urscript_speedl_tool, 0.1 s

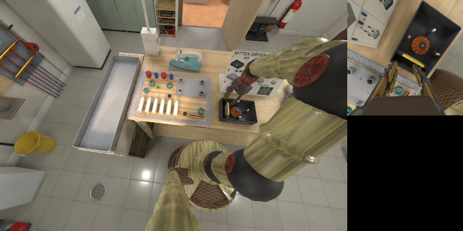R 373 673 394, 1 100 0, 42 -1 -91, 48. Base. Camera 795, 0 92 38, 100 0 0

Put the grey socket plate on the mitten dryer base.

speedl(in_tool([-0.084, -0.116, 0.002, -0.01, 0.01, -0.70]), a=5)
rq_move(162)
set_base([0.000, 0.000, 0.00])
